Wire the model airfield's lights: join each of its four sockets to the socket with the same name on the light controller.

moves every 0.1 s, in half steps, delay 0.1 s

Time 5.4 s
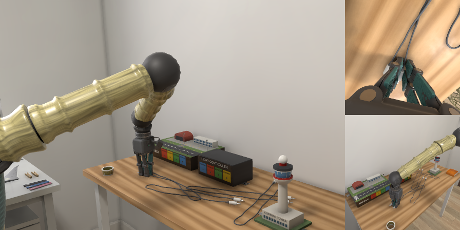C512 R466644643500600500442500418011e490530538

R502460499500510500500
R505460501500522500500e497482490
R508468502500536500500e496484493
R510478501498546501500e494482497
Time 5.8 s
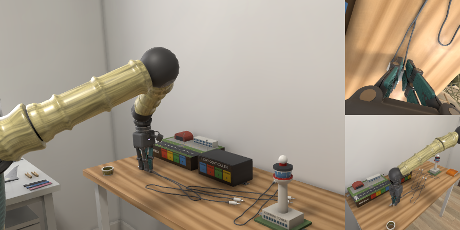C512 R467636643500600500433500426011e490525536

R513482502498552501500e493480499
R514484504500554500500e493482499
R513488502499554498500e492482502
R513492502499556498500e492484502
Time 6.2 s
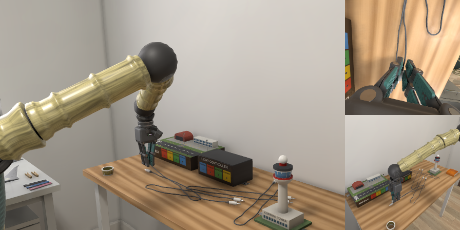C512 R469632644500600500410500457011e488522536

R514492504500556500500
R513494502500554500500
R513496502500554500500
R515498503500554500500e493488504
